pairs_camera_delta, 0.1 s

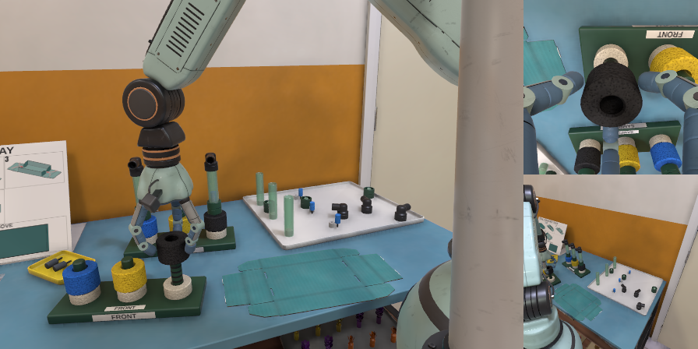R -163 122 591, 2 95 32, -89 -13 44, 60, tips 0 -38 147, 33 19 147, -33 19 146. Base. Camera 406, -3 -96 -28

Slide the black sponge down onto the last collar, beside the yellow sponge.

position x=-1 y=-16 z=-3 rotation rx=-1.1 ry=+0.1 rz=-0.1 grip=-1 thumb thumb_x=+0 thumb_y=+0 thumb_z=+0 index index_x=+0 index_y=+0 index_z=+0 middle middle_x=+1 middle_y=+0 middle_z=+0 | base forward=+0 left=+0 turn_left=+0.0
